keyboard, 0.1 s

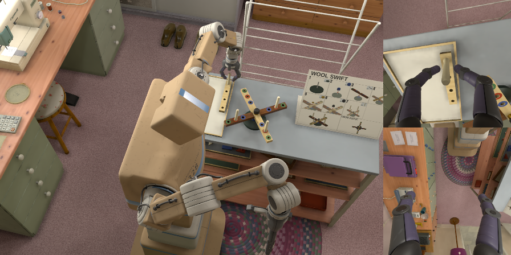R 246 1238 416, 3 100 -1, 23 0 97, 126, tips 0 -74 146, 0 74 147. L 202 1722 1406, 0 100 0, 94 0 -33, 27, tips 0 22 146, 0 -22 147. Base. Camera 1793, 0 84 54, 100 0 0

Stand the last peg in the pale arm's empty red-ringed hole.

L> x1
